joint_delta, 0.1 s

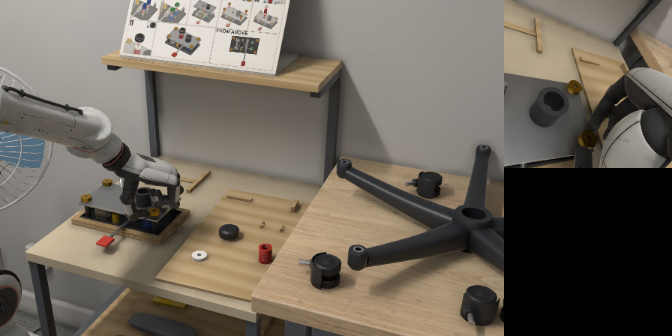R joints 0 -14 134 -49 36 51, 520 -53 59, 3 -2 -100, 86 -51 4, 14, tips 26 41 154, 25 90 156, 9 63 98, -14 58 89, -31 57 79. Torso joints 342. Base. Camera -494 -785 785, 81 39 -44, 43 -90 1

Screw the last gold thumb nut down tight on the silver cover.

R500500500500500500497t486503500i512497500m500500500r500500500l500500500 B500500500
